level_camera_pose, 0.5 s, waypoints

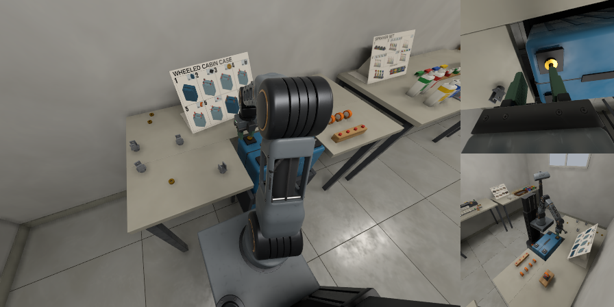R 68 523 519, 0 100 1, 93 0 37, 41. Base. Head -22 52. Camera 612, 0 79 62, 100 0 0
R517631380500600501593500537041 B500500500 E500500

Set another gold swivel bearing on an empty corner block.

R477630355499600500593501537041
